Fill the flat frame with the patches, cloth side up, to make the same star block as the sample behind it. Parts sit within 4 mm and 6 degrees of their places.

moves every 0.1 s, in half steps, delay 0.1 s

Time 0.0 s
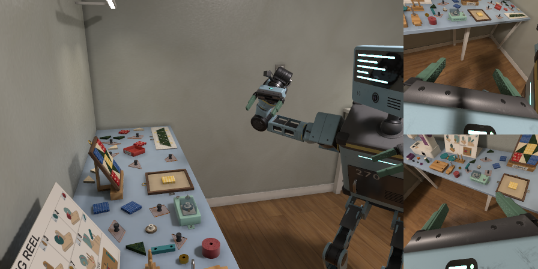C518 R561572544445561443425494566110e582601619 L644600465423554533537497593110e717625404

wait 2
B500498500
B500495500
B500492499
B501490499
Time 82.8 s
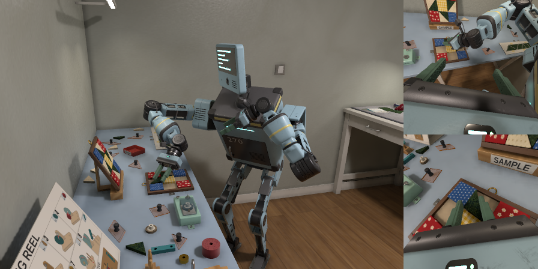C518 R450653545456557430416500554036e432596643 L525600569418554519520497598110e608625521

R500500500500500500511
hold
hold
hold
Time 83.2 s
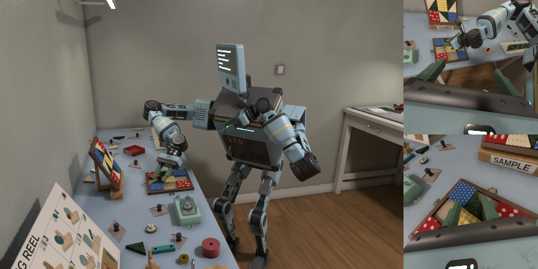C518 R450653545456557430416500554047e433596643 L525600569418554519520497598110e608625521

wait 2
R498488501e499500505
R496474505e496494514
R490466522500504500500
R478466542500508500500
R465474568500510500500
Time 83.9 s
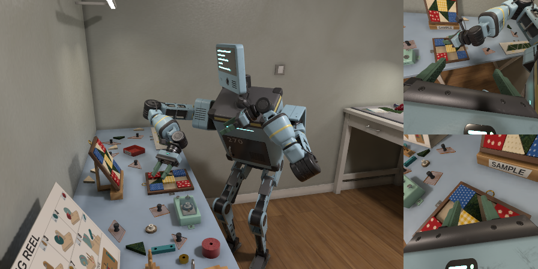C518 R448647548455557431417500555047e431593649 L525600569418554519520497598110e608625521

R454482586500510500500
R449490596500512500500
R448496599500514500503
R448500599500512500500
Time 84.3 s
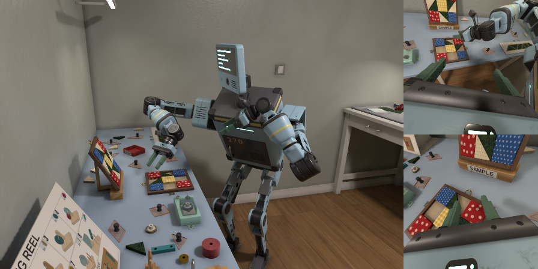C518 R438644568449557435422500562047e428595671 L525600569418554519520497598110e608625521

R448500599500512500500
R448500599500514500500
R449500596500514500500
R447500597500512500500
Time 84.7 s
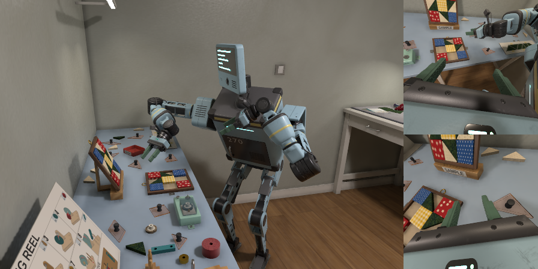C518 R427644590443557441428500570050e433603697 L525600569418554519520497598110e608625521

R448500599500512500503
R448500599500514500500e561556603
R447498597501514502500e567548593
R445500598501512502500e574548582
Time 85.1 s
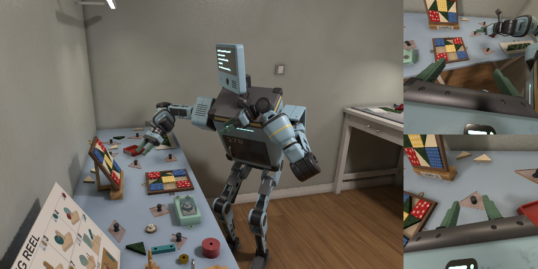C518 R415644611438557447435500576053e446615720 L525600569418554519520497598110e608625521

R445500598498512501500e578542573
R447498597498514501500e575534563
R448500599500514500500e571526552
R446500600500514500500e567518545
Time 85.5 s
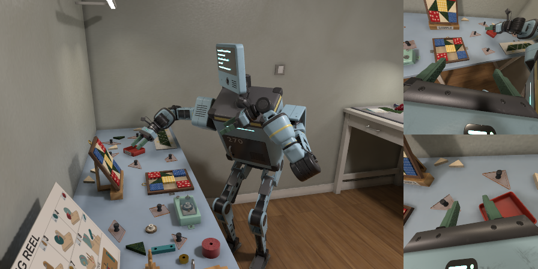C518 R403644633433557453443500582053e462623735 L525600569418554519520497598110e608625521

R446500600501514502500e562514536
R446498600501512502500e556510530
R445498598500512500500e546502524
R446502600500514500500e539496519
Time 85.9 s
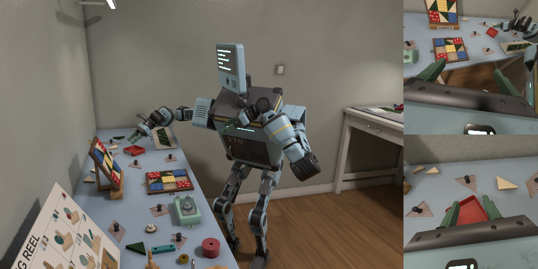C518 R392644656428557459450500587053e475625742 L525600569418554519520497598110e608625521

R446500600500514500500
R446500600500514500500
R446500600500514500500
R446502600501512502500e517490509
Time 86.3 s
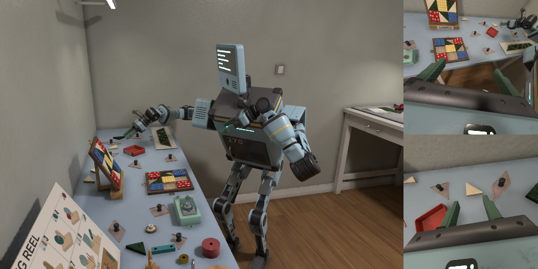C518 R380644677425557467460500591053e481624745 L525600569418554519520497598110e608625521

R448504599501512502500
R451508595500514500500
R454514586500512500500
R464520566500510500500
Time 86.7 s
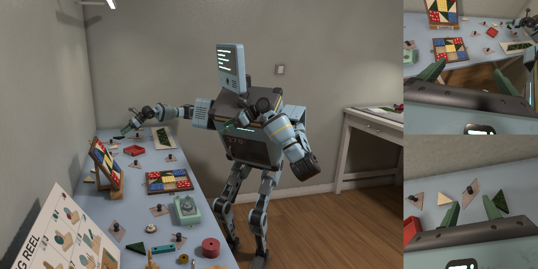C518 R369645698422557474468500595053e481623745 L525600569418554519520497598110e608625521

R475524549500508500500
R485520529
R492516514501504502500
R498508504
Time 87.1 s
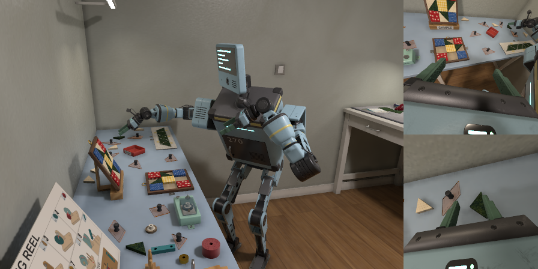C518 R364650708421557477472500596053e481624745 L525600569418554519520497598110e608625521

R500504500500500500500
hold
hold
R495504503
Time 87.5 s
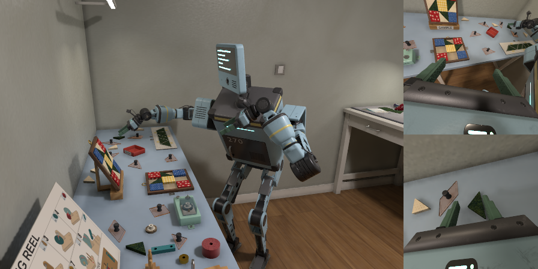C518 R364651708421557477473500596053e481624745 L525600569418554519520497598110e608625521

R489510504
R487516505
R490518503
R494518501
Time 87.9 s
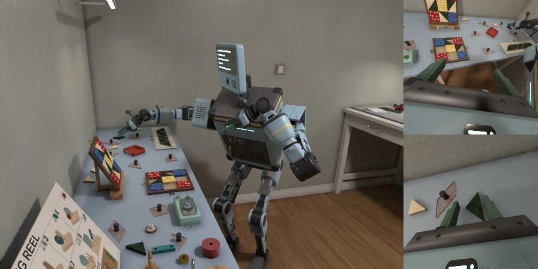C518 R362653709421557477473500596053e479625744 L525600569418554519520497598110e608625521

R497518499
R500512500
R501506502
hold
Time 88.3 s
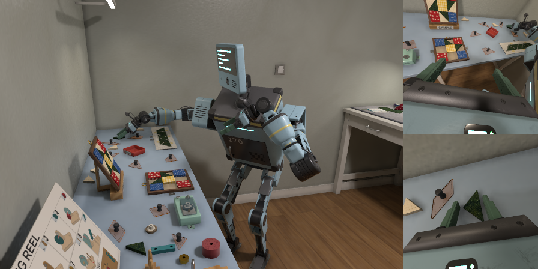C518 R361657709421557477473500596053e479626743 L525600569418554519520497598110e608625521

hold
R500500500500500500480
hold
hold
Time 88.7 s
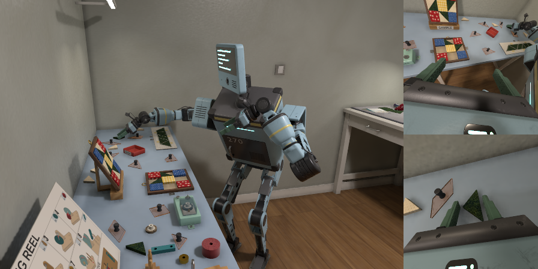C518 R361657709421557477473500596041e479626743 L525600569418554519520497598110e608625521

hold
hold
hold
R500488500
R502474496500496500495e500482504
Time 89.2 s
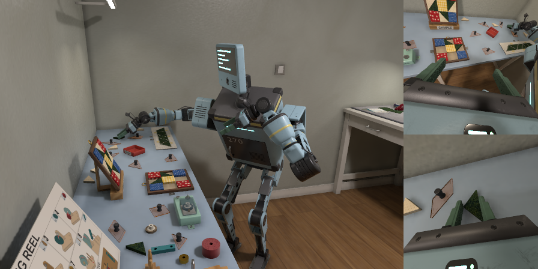C518 R361656709421557477473500596037e479626744 L525600569418554519520497598110e608625521

R511462482500488500500e500482504
R521454468500480500500e506484506
R536458442500472500504
R548470419500466500500
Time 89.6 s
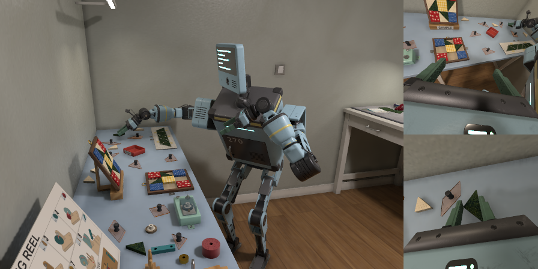C518 R365648704424557469462500593037e480622745 L525600569418554519520497598110e608625521

R556484408500464500500
R560494404500462500500
R560498404500462500500
R560500404500462500500
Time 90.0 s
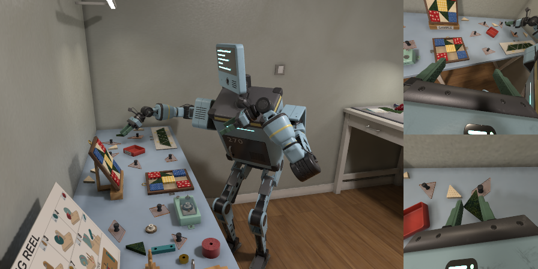C518 R377645684435557450438500579036e482623745 L525600569418555519520497598110e608625521

R560500404499462498500
R562500403499462498500
R562500403500462500500
R560500404498460501500e472500488
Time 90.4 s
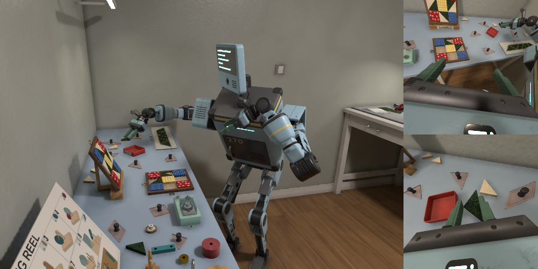C518 R390645662452557433419500558036e478625743 L525600569418555519520497598110e608625521

R560500404497462499500
R561500405500462500500
R561500405500462500500
R561500405500462500500
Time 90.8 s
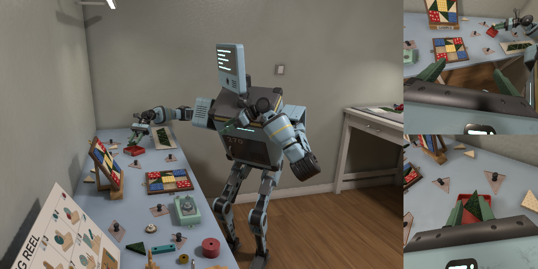C518 R404645641473557422405500532036e470624739 L525600569418554519520497598110e608625521

R561500405500462500500
R561500405500462500500
R559498406500462500500e435474454
R559500406500462500500e432468445
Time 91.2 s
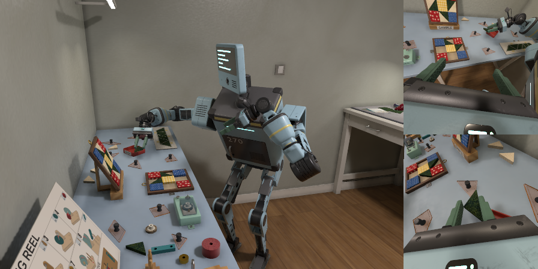C518 R417645620497557418400500504036e456621730 L525600569418555519520497598110e608625521

R559500406500464500500e432466437
R560500408500464500500e432460428
R559500409499464498500e434452420
R559500409499464498500
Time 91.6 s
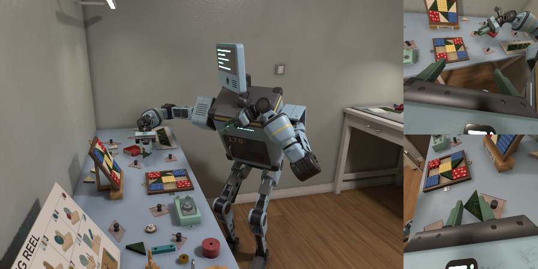C518 R431645600520557420403500475036e441612714 L525600569418555519520497598110e608625521

R559500409500464500500
R557500410500464500500
R557502410500464500500
R557502410500464500500e468470380
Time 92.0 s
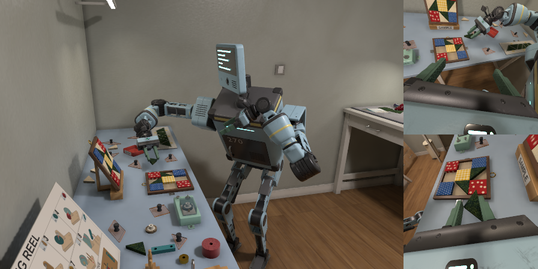C518 R443645579542557429414501450036e431600690 L525600569418555519520497598110e608625521

R557502410500464500500
R555504411498466501500
R553506415498468501500
R549512424500470500500
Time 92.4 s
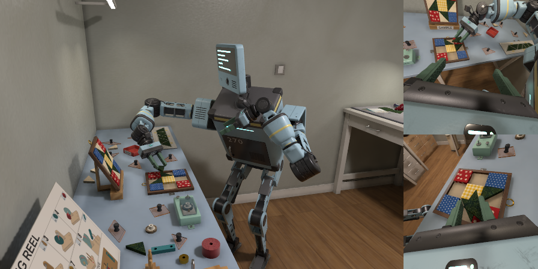C518 R456645560559556443431500428036e428598663 L525600569418555519520497598110e608625521

R540518441500474500500
R528520456498480501500
R515518473498488501500
R506514487500494500500
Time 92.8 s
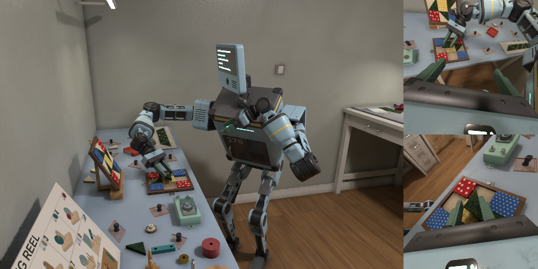C518 R464649547569556454445500417036e431600647 L525600569418555519520497598110e608625521

R502510496
hold
R500500500
hold
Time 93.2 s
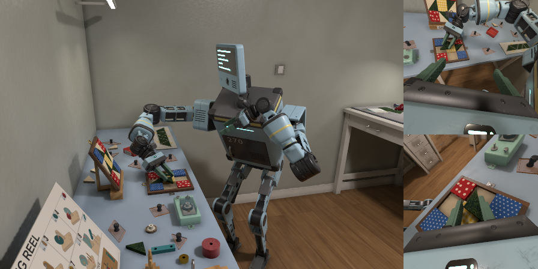C518 R465651546570556456446500416036e431601646 L525600569418554519520497598110e608625521

R502500499
R508500493500498500500
R515500487
R520502482500498500500
R517502481
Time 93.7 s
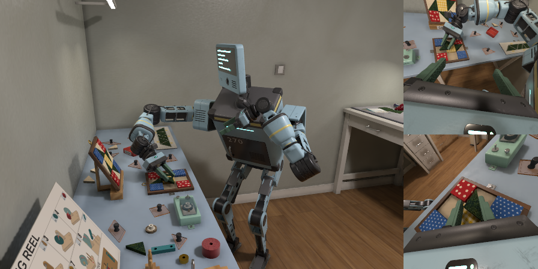C518 R467651544570556456447500415036e432601643 L525600569418555519520497598110e608625521

R511502487
R508502493
R503504498
R502508499500498500500
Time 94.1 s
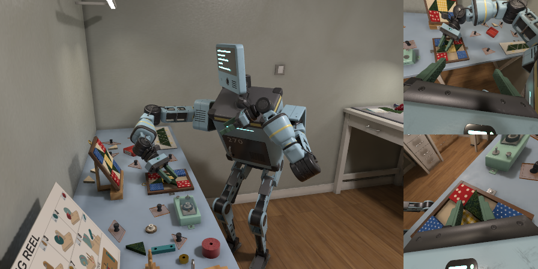C518 R469651542570556457447500415036e433601641 L525600569418555519520497598110e608625521

R500508500
R500506500
R500504500
R500504500
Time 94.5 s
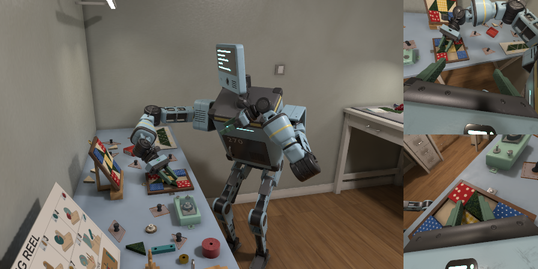C518 R469653542571556457448500415036e433602640 L525600569418554519520497598110e608625521

R502502503
R503500505
hold
hold
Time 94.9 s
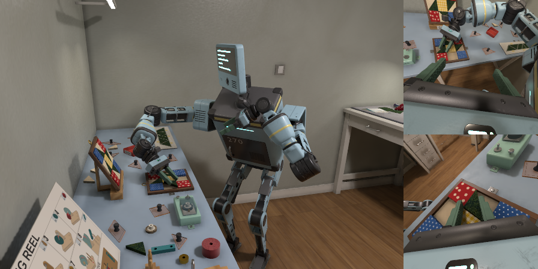C518 R470653542571556457448500415036e433602641 L525600569418554519520497598110e608625521

R501500502500500500511
hold
hold
hold
